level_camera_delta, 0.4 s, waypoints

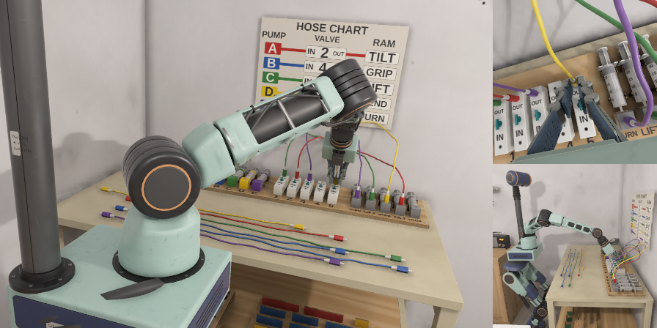R 315 424 1239, 15 81 57, 96 1 -28, 13. Camera 1295, 2 31 95, 100 -7 0

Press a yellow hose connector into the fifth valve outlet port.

R500498500499500501515
